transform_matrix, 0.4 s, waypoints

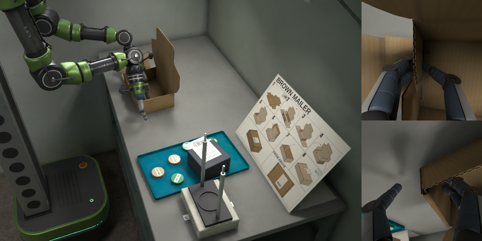R 472 -195 839, 21 -2 -98, 34 94 5, 84, tips 0 -51 146, 12 50 147, -12 50 147. L 548 55 821, 35 15 -93, -2 -99 -17, 0, tips 0 6 143, 12 -9 145, -12 -6 145. Base. Camera 175 -1364 1814, 28 70 -66, 93 -37 0
right matrix: -0.917 0.342 0.206 0.472 0.345 0.938 -0.019 -0.195 -0.200 0.054 -0.978 0.839; gripper: 0.084; thumb: 0.000 -0.051 0.146; index: 0.012 0.050 0.147; middle: -0.012 0.050 0.147
left matrix: 0.938 -0.024 0.345 0.548 -0.080 -0.986 0.148 0.055 0.336 -0.167 -0.927 0.821; gripper: 0.000; thumb: 0.000 0.006 0.143; index: 0.012 -0.009 0.145; middle: -0.012 -0.006 0.145
base: 0.000 0.000 0.000

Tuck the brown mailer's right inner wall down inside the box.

right matrix: -0.928 0.300 0.220 0.477 0.308 0.951 0.003 -0.193 -0.209 0.071 -0.975 0.836; gripper: 0.076; thumb: 0.000 -0.046 0.146; index: 0.012 0.045 0.147
left matrix: 0.948 -0.035 0.315 0.543 -0.085 -0.985 0.148 0.058 0.305 -0.167 -0.938 0.804; thumb: 0.000 -0.017 0.129; index: 0.012 0.015 0.134; middle: -0.012 0.015 0.135
